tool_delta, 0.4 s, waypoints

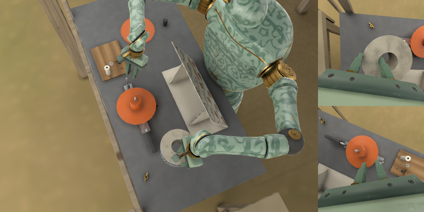R -104 1054 561, -20 93 -30, -85 -1 52, 25. L 115 1055 183, -26 96 -6, -22 0 98, 46. Base. Camera 1276, 2 93 36, 100 -2 0

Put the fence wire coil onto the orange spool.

R500500500 L500501498499500500490 B502499399
